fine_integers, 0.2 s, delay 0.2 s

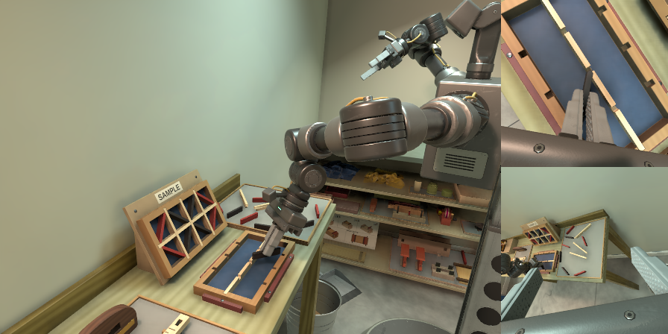R 392 -108 452, 56 60 -58, 42 -80 -42, 110. L 397 571 48, 27 38 -89, 82 -58 0, 6. Camera 32 1214 509, 52 -79 -32, -83 -55 2
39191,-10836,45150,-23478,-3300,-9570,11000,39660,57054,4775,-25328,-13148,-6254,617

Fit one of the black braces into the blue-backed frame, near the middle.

39185,-10849,45162,-23480,-3292,-9574,11000,39783,56922,4238,-25469,-13073,-6172,0
